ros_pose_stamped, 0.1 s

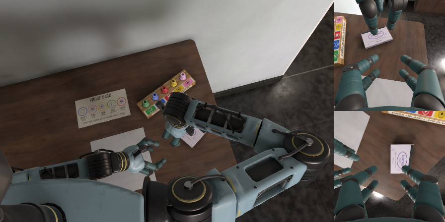R 319 -225 119, 0 0 -100, 71 -70 0, 51, tips 18 -33 131, 19 34 131, -19 33 131, -19 -34 131. L 254 -137 79, 25 -66 -70, -93 -36 0, 45, tips 18 31 131, 19 -30 131, -19 -30 131, -19 30 131. Base. Camera 62 -232 998, 36 5 -93, -3 -100 -7
right_pose: {position: {x: 0.3185, y: -0.2245, z: 0.1192}, orientation: {x: 0.923, y: 0.385, z: 0.000, w: 0.002}}
right_gripper: {position: 0.0505}
right_thumb: {thumb_x: 0.0185, thumb_y: -0.0332, thumb_z: 0.1313}
right_index: {index_x: 0.0186, index_y: 0.0335, index_z: 0.1313}
right_middle: {middle_x: -0.0186, middle_y: 0.0334, middle_z: 0.1312}
right_ring: {ring_x: -0.0186, ring_y: -0.0335, ring_z: 0.1312}
left_pose: {position: {x: 0.2537, y: -0.1368, z: 0.0790}, orientation: {x: 0.761, y: -0.521, z: 0.316, w: 0.220}}
left_gripper: {position: 0.0449}
left_thumb: {thumb_x: 0.0182, thumb_y: 0.0307, thumb_z: 0.1312}
left_index: {index_x: 0.0186, index_y: -0.0304, index_z: 0.1311}
left_middle: {middle_x: -0.0186, middle_y: -0.0301, middle_z: 0.1313}
left_ring: {ring_x: -0.0186, ring_y: 0.0304, ring_z: 0.1308}
base: {forward: 0.0000, left: 0.0000, turn_left: 0.000}

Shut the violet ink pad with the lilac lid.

finished: true
